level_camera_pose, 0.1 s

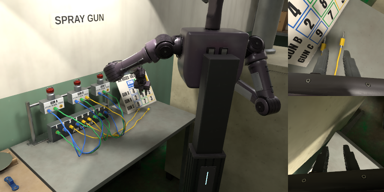R 485 631 1498, -9 89 44, -5 44 -90, 28. L 18 680 1621, 13 87 48, 97 -1 -25, 28. Base. Camera 846, 1 40 92, 100 -3 0
R621658624491589544495544410028 L504670655513587548597499475028 B500500500

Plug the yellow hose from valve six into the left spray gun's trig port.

L509681661518587546594499466028
